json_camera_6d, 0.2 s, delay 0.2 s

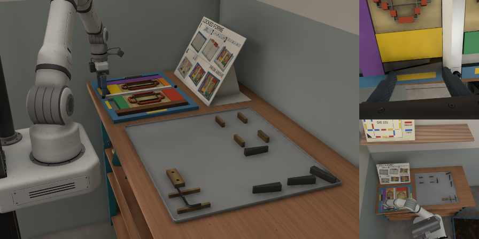R -325 -133 1802, 0 91 42, 36 39 -85, 79. Base. Camera 692, -1 -90 -43
{"arm": {"position": [-0.325, -0.133, 1.802], "rotation": [0.934, -0.153, 0.324, 0.358, 0.391, -0.848], "gripper": 0.079}, "base": [0.000, 0.000, 0.000]}

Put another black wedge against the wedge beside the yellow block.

{"arm": {"position": [-0.327, -0.130, 1.802], "rotation": [0.934, -0.153, 0.324, 0.358, 0.391, -0.848], "gripper": 0.073}, "base": [0.000, 0.000, 0.000]}
